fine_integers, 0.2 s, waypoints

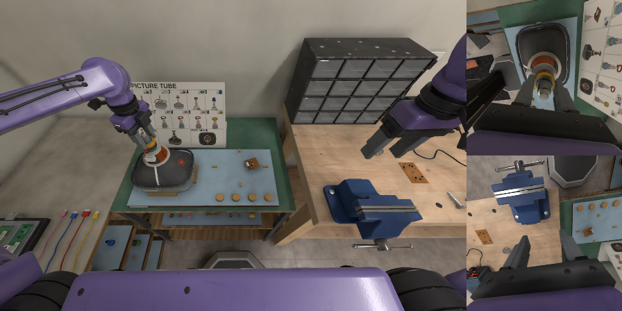R 351 -348 1098, 0 0 -100, -3 100 0, 60. L 489 279 989, 0 0 -100, 95 -32 0, 39. Base. Camera 123 0 1403, 58 -1 -81, -1 -100 0
35131,-34780,109779,-544,31404,30,5988,48891,27884,98940,-25532,-18225,5,3918,0,0,0

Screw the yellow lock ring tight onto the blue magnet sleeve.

35129,-34841,109768,-542,31404,36,5988,48900,27782,98928,-28763,-12518,-9,27,-12,-5,4
